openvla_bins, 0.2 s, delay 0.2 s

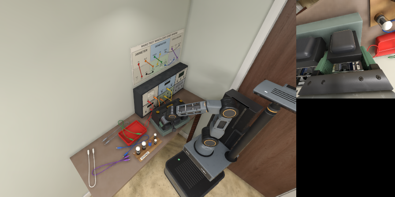R 136 190 1153, -17 51 84, -85 36 -39, 68. Base. Camera 1039, 1 -73 -68

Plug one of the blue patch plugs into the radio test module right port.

131 119 113 128 128 128 217 128 128 128
